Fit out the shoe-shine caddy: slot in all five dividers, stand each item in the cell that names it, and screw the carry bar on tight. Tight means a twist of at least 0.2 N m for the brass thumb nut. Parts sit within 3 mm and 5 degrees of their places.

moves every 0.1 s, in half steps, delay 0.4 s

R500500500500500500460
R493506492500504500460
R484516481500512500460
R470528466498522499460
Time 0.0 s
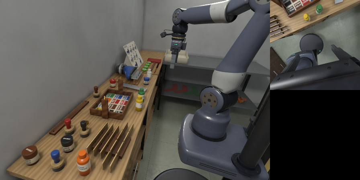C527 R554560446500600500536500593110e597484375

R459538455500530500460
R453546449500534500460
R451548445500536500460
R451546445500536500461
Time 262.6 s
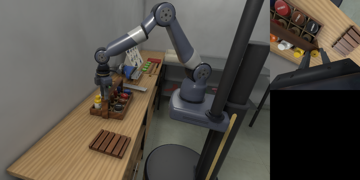C527 R461606431500600500564500424035e531500442

R502498501500394500500
R504498501500394500500
R503498502498396499500
R502498501498396499500
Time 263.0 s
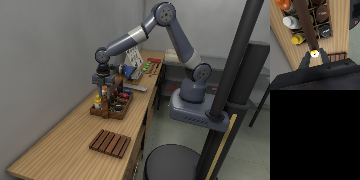C527 R461606431500600500600500491035e531500442

R502498501500396500500
R502498501500394500500
R502498501500394500500
R502498501500396500500
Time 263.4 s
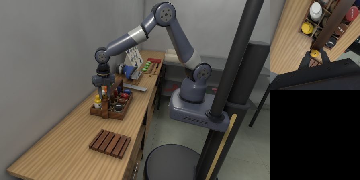C527 R461606431500600500577500564035e531500442

R504498501498396499500
R503498502498396499500
R502498501499394502500
R502498501499396502500
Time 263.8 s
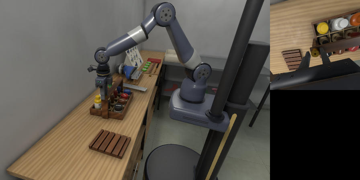C527 R461606431500600500508500600035e531500442

R502498501500396500500
R502498501500396500500
R502498501500396500500
R503498502500394500500
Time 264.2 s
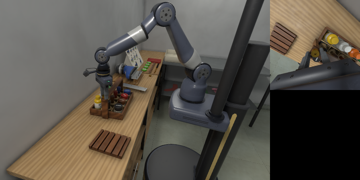C527 R461606431500600500435500576035e531500442

R503498502500394500500
R502498501500396500500
R502498501498394499500
R503498500498396499500
